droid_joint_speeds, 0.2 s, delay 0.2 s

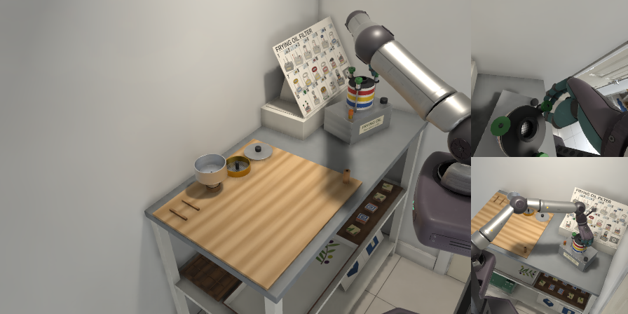R joints 37 70 -55 45 15 70 76, 355 -614 1109, 1 0 -100, -76 -65 -1, 17, tips 10 31 123, 24 63 125, 6 63 125, -9 40 61, -21 39 55. Torso joints 834. Base. Camera 198 854 1769, 39 -71 -59, -90 -42 -8

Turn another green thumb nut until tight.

[0.07, 0.03, 0.02, -0.14, 0.02, 0.14, 0.12, 0.84, -0.038, -0.085, 0.025, 0.005, 0.040, 0.009, 0.001, 0.047, 0.016, 0.000, 0.000, 0.012, -0.002, -0.006, 0.007, 0.000, 0.000, 0.000, 0.00]
